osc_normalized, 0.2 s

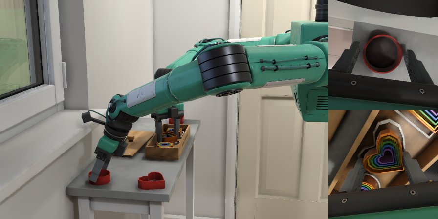R 567 11 41, 0 0 -100, -71 -71 0, 61. L 708 344 29, 41 -1 -91, 0 -100 1, 75. Base. Camera 296 1447 484, 19 -96 -23, -98 -19 -1

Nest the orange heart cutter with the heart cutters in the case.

[-0.002, -0.002, -0.027, 0.000, 0.000, 0.000, 0.04, -0.002, 0.003, -0.019, 0.000, 0.000, 0.000, -0.36, 0.000, 0.000, 0.000]
